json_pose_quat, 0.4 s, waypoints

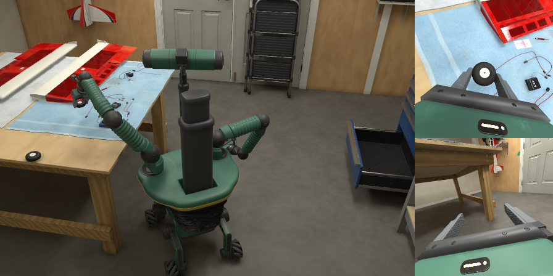R 404 -332 281, 92 39 -7, 39 -92 7, 110. L 469 495 716, 54 17 -82, 31 -95 1, 62. Base. Camera -1684 558 1805, 77 -31 -55, -37 -93 0
{"right": {"position": [0.404, -0.332, 0.281], "rotation": [0.110, -0.711, -0.172, -0.673], "gripper": 0.110}, "left": {"position": [0.469, 0.495, 0.716], "rotation": [0.042, -0.943, -0.151, -0.293], "gripper": 0.062}, "base": [0.000, 0.000, 0.000]}

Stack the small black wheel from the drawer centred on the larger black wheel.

{"right": {"rotation": [0.111, -0.711, -0.172, -0.673]}, "left": {"position": [0.470, 0.495, 0.716], "rotation": [0.044, -0.943, -0.151, -0.293], "gripper": 0.052}, "base": [-0.076, 0.043, 0.165]}
